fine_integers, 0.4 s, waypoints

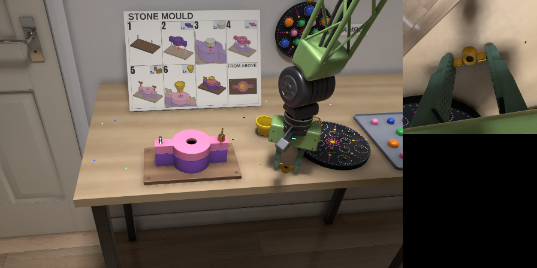R 604 -105 10, 0 0 -100, 81 59 0, 37. Base. Camera 216 464 605, 63 -48 -60, -59 -81 3
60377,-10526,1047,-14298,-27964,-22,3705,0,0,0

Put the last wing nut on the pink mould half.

60428,-10522,1578,-14297,-27968,-24,0,12,15,-1
